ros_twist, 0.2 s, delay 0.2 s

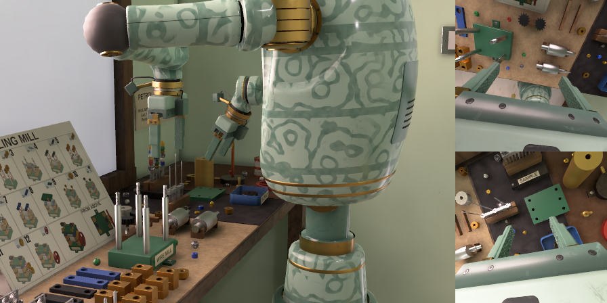R 373 -231 143, 49 -7 -87, -13 -99 1, 66. L 346 118 220, 1 1 -100, 2 -100 -1, 110. Base. Camera -320 1424 491, 36 -91 -19, -93 -37 1

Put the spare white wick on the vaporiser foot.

right_twist: {linear: {x: 0.163, y: 0.139, z: 0.088}, angular: {x: 0.05, y: -0.01, z: 0.11}}
right_gripper: {position: 0.066}
left_twist: {linear: {x: 0.000, y: 0.000, z: 0.000}, angular: {x: 0.00, y: 0.00, z: 0.00}}
left_gripper: {position: 0.110}
cmd_vel: {linear: {x: 0.000, y: 0.000}, angular: {z: 0.00}}
